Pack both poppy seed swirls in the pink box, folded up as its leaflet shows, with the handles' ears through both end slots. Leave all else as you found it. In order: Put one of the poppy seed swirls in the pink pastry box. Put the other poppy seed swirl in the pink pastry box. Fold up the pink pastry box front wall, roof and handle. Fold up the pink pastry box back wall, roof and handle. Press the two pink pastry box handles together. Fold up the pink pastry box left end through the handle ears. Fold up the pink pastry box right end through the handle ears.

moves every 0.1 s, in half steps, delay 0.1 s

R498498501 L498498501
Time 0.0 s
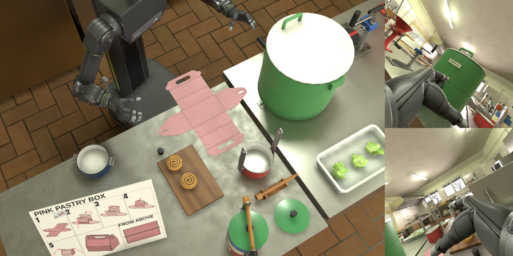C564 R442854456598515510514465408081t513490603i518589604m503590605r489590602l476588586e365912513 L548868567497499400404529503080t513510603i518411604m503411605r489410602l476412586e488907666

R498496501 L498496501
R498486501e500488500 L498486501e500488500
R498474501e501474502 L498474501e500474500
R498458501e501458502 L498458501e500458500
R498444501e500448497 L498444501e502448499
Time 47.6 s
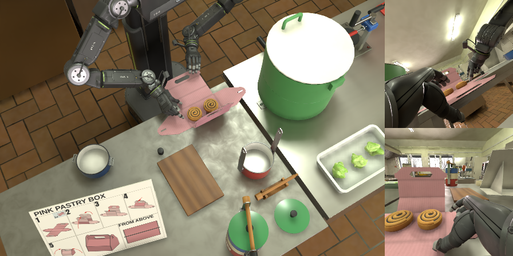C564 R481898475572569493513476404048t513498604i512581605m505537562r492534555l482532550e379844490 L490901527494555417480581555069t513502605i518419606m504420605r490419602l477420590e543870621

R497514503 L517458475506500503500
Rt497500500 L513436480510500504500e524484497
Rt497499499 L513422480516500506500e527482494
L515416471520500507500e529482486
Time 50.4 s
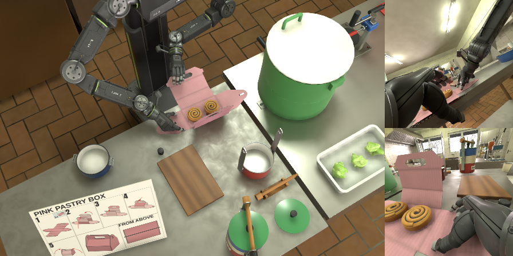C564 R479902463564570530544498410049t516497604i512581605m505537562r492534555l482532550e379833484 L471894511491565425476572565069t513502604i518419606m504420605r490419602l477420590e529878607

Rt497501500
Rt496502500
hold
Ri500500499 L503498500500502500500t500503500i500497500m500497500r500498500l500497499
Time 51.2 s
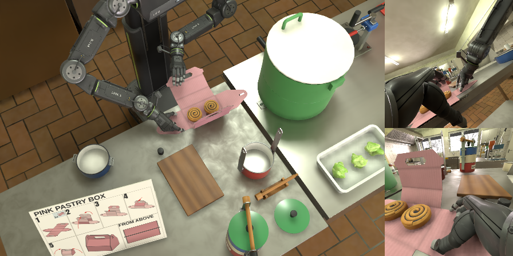C564 R479902463564571530544499410049t516497603i513581604m505537562r492534555l482533550e379833484 L473892509486566426482572567080t513510603i518411604m504411606r490413602l477413586e533876605

L517442464513530498500e569458441
Rt491503500 L512428460518522498500e564454426
Rt490503500i500500501 L512416451522512496500l499498499e551452408
L516410444527502494500e537448393
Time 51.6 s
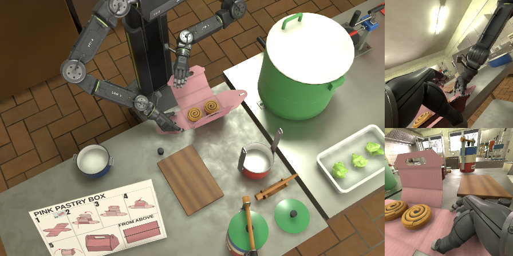C564 R479902463564571531544499410049t516497604i513581604m505537562r492534555l483533550e379833484 L475882502478572434491565575080t513511603i518411604m504410606r490410602l477413586e543870594

L521412432529494491500t499499500
Rl500499500 L529420423529488491500
L537432415529480491500
L545444406526474492500e483448396
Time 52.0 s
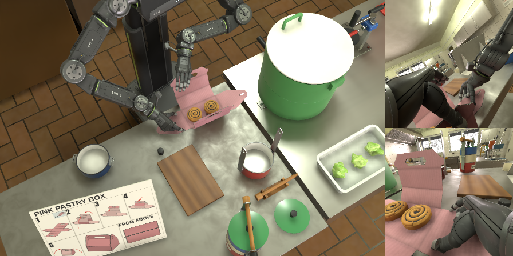C564 R479902463564571531544499410049t516498604i513581605m505537562r492534555l483533550e379833484 L479870490484582446489553584080t512511603i518411604m504410605r490410602l476412586e545862577

Rt491503499 L552456401524464492500e472454402
L557468401518458492500e461458411
Rt492502499i500499499 L559482405514456494500e458466424
Rt492502500 L558494409510458492500t501498501
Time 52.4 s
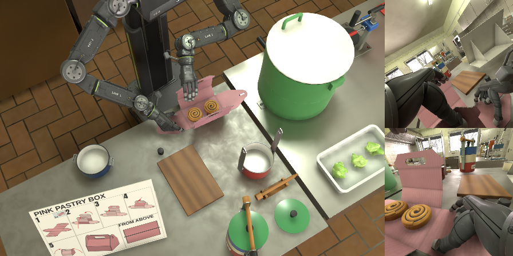C564 R479902463564571531544499410049t516498603i513581604m505537562r492534555l483533550e379833484 L488865474498589454474544586080t512512603i518411604m504410605r490410602l476412586e540855562

Ri499499499 L554504417502464491500
Rt493503500i499499500l500500501 L550512424495472490500t501497501
L543518434484480488500
L537522444475488486500
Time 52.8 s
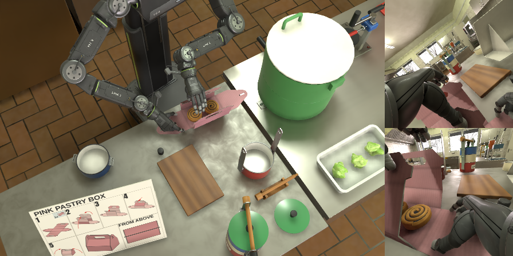C564 R479902463564571531544499410049t516498603i512581604m505537562r492534555l482532550e379833484 L496866461510589455462546580080t513510603i518411604m504410605r490410602l476412586e534852555

Rt494502500 L526520456474494487500t500498500
Ri500498501 L521520468480498490500
Rl500501500 L513518477500500500500e501486487
L510518482520502510500e510460474
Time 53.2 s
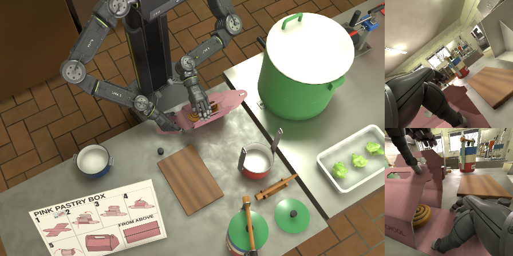C564 R479902463564571530544499410049t516498603i512581604m505537562r492534555l482533550e379833484 L500869454516583446462555574080t513509603i518411604m504410605r490410602l476412586e532853555

Rt495502500 L509518484536500519500t500498500e516436461
L511518485544500523500e515426457
L509514490541500521500t500498500e508434461
L507508493533500517500e504448471
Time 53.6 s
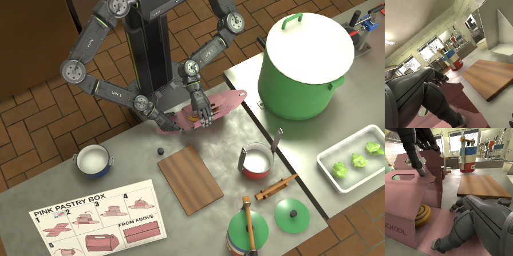C564 R479902463564571530544499410049t516498604i512581604m505537562r492534555l482533550e379833484 L501873452506593465458534584080t513507603i518411604m504410605r490410602l476412586e535843549

Rl499500500
Rt495503500 L503500500510500507500
hold
Rl500499500
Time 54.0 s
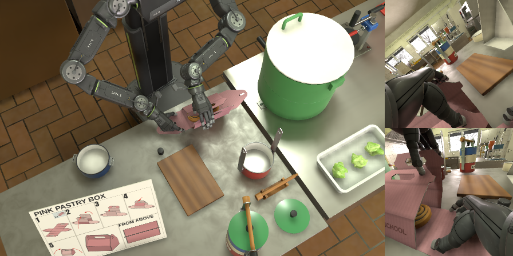C564 R479902463564571530544499410048t516498604i513581604m505537562r492534555l481533550e379833484 L501873452502596473456525586080t513507603i518411604m504410605r490410602l476412586e535839546

Rt495504500
hold
Ri500498500
Rt495504500
Rt495505500
hold
hold
Rt496505501
Ri500497501
Rt496506501
hold
hold
hold
Rt496507500
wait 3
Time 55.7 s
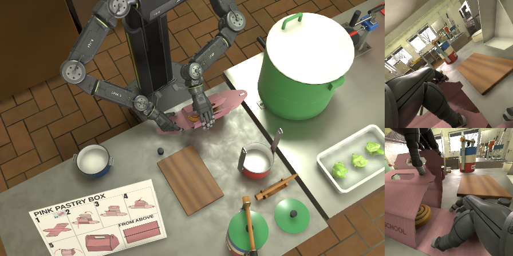C564 R479902463564571530544499410045t518501604i513580605m505537562r492534555l482532550e379833484 L502873452502596474456524587080t513507603i518411604m504410605r490410602l476412586e535839546

hold
Rt496506501
hold
hold
Rt496506500i499498500 Lt501499500
hold
hold
Ri500498500
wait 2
Lt500500501
hold
Lt499499500
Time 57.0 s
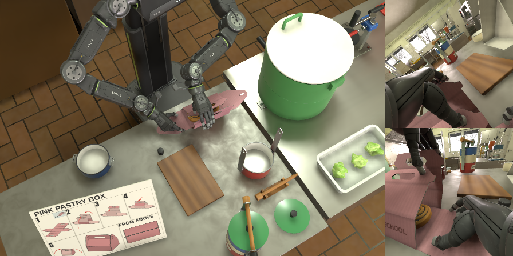C564 R479902463564571530544499410044t518502604i513581604m505537562r492534555l482532550e379833484 L502873452502596474456524587080t514507603i518411604m504410605r490410602l476412586e535839546

Rl501501500
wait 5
Ri500497500
hold
L500498503t499492503i500503501m500503500r500503500l500502501
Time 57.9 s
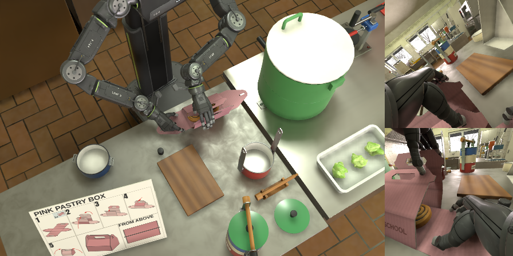C564 R479902463564571530544499410044t518502604i512581604m505537562r492534555l483533550e379833484 L502873452502596474456524587080t513507603i518411604m504410605r490410602l476412586e535839546

L498498509501500501500t499489502i500505501m500505500r500505500l500504502
Rt495504500l500499500 L495496514t500492501r500505500e508488500
Ri500497501 L489494525503502506500t500497500i500505500m500504500r500505500e518482500
L482492535505502507500t500498500i500504500m500504500r500505500e521484503
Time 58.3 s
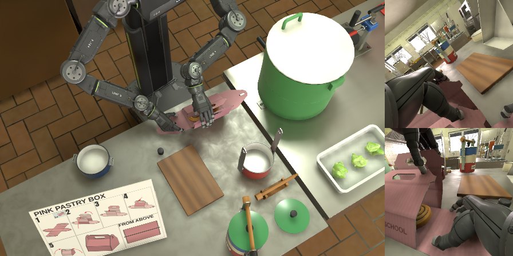C564 R479902463564571530544499410044t518502604i512581604m505537562r492534555l482533550e379833484 L501873453501597474456523587069t513498605i518417605m504415605r490416602l476416587e536838547

L478492542508502510500t500497500i500504500m500505500r500505500
Rl500500501 L478494545510502509500i500504500m500505500r500505500l500502501
L477496544513502512500i500504500m500505500r500505500l500507503e514486502
L478500542518500513500t500497500i500504500m500505500r500505500l500511504e514478499
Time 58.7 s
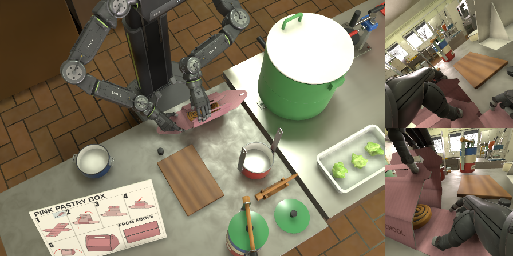C564 R479902463564571530544498410044t518502604i512581604m505537562r492534555l482532551e379833484 L497872460495598479456517588060t513495605i517423605m504421605r490422602l476418589e539837548

L481502539520500513500t500502500i500504500m500505500r500505500e514466494
Rl500501500 L481502536522500514500i500504500m500505500r500505500e512464492
L483504531519500512500i500504500m500505500r500505500e510468492
L487504526513500509500t500502500i500504500m500505500r500505500e508474494
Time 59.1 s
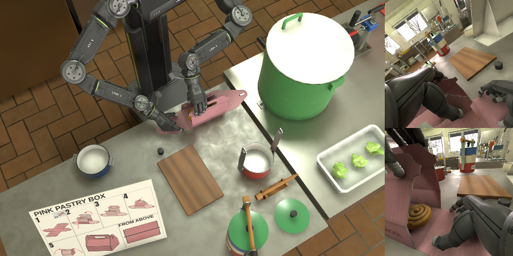C564 R479902463564571530544498410044t518502604i512580604m505537562r492534555l482533550e379833484 L493872466488599489455504589056t513497605i517428605m504428605r490428602l477427591e541831547

L490504520i500504500m500505500r500505500e507480495
L495504514t500502500i500505500m500505500r500505500e506484497
L498502509i500505500m499505500r500505500e503488497
Rl500500499 Lt500502500i500505500m499505500r500505500
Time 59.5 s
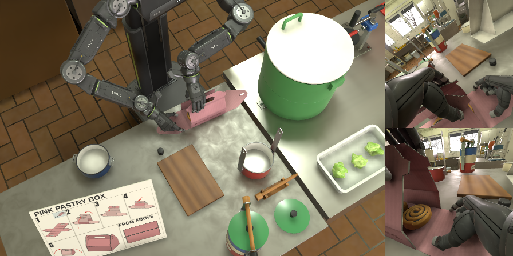C564 R479902463564571530544499410044t518502604i512581604m505537562r492534555l482533550e379833484 L492873468486599492455500589053t512499605i517434605m504434605r490434602l477427592e543829546

Li500505500m500505500r500505500
Rt495504501 L500500503t500502500i500505500m500505500r500505500
Li500506500m500506500r500505500
Ri500498500 Lt500501500i500506500m500506500r500505500
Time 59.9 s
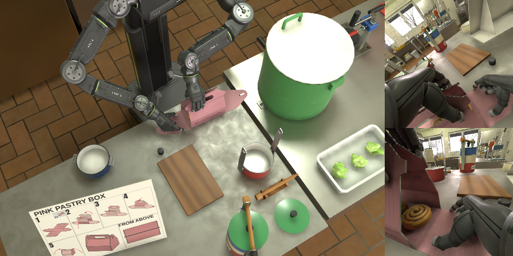C564 R479902463564571530544499410044t518502604i512580604m505537562r492534555l482533550e379833484 L492873469486599493455500589049t512501605i517440605m503440606r490440602l477427592e543828546

Rl500499500 Lt500501500i500506500m500506500r500505500
Rl500499501 Li500506500m500506500r500505500
Rt495503500 Lt500501500i500506500m500506500r500505500
Li500506500m500507499r500505500
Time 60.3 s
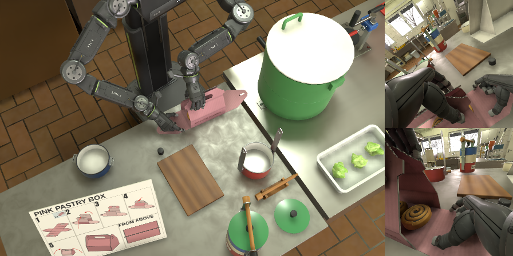C564 R479902463564571530544499410044t518502604i513580604m505537562r492534555l482532550e379833484 L492873469486599493455500589043t512503605i517447606m503446606r490447602l477427592e543828546

Rt495502500l500501500 Li500506500m500507499r500505500
Li500506500m500506500r500505500
Li500507500m500506500r500505500
Lm500506500r500505500
